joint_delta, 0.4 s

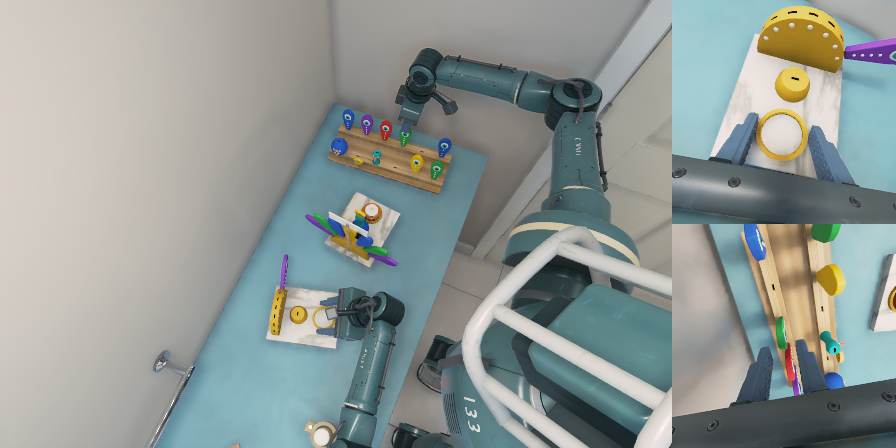R joints 36 79 -47 78 86 -73 -8, 412 -561 138, 9 3 -100, -6 100 3, 27. L joints 35 0 -84 85 -7 -96 -82, 411 -42 32, 63 21 -74, 31 -95 0, 57. Torso joints 488. Base. Camera 253 124 1163, 19 -32 -93, -91 -42 -4

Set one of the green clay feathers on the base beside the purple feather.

R500491499489494502495500 L497502499492507512497490 B500500500
